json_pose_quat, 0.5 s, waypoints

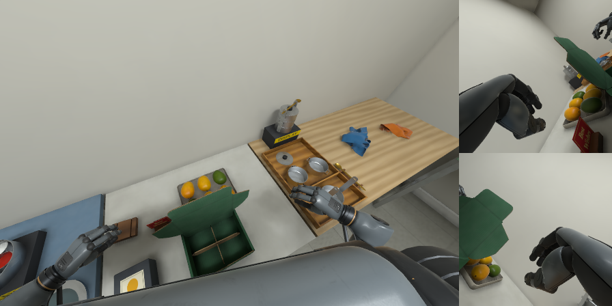R 308 -296 225, 58 49 -65, 43 49 76, 22, tips 17 27 124, 25 66 125, 6 66 124, -13 40 67. L 306 362 175, 58 -49 -65, -44 49 -76, 18, tips 17 -30 124, 25 -64 125, 6 -64 125, -13 -40 67. Base. Camera 125 -13 769, 62 -11 -77, -17 -98 0
{"right": {"position": [0.308, -0.296, 0.225], "rotation": [0.196, 0.345, 0.840, 0.370], "gripper": 0.022, "thumb": [0.017, 0.027, 0.124], "index": [0.025, 0.066, 0.125], "middle": [0.006, 0.066, 0.124], "ring": [-0.013, 0.040, 0.067]}, "left": {"position": [0.306, 0.362, 0.175], "rotation": [0.194, -0.346, 0.840, -0.371], "gripper": 0.018, "thumb": [0.017, -0.030, 0.124], "index": [0.025, -0.064, 0.125], "middle": [0.006, -0.064, 0.125], "ring": [-0.013, -0.040, 0.067]}, "base": [0.000, 0.000, 0.000]}

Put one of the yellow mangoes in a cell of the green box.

{"right": {"position": [0.310, -0.295, 0.225], "rotation": [0.197, 0.348, 0.838, 0.372], "middle": [0.006, 0.067, 0.124]}, "left": {"rotation": [0.195, -0.346, 0.840, -0.369], "gripper": 0.042, "thumb": [0.017, -0.001, 0.126], "index": [0.028, -0.094, 0.127], "middle": [0.006, -0.044, 0.098]}}
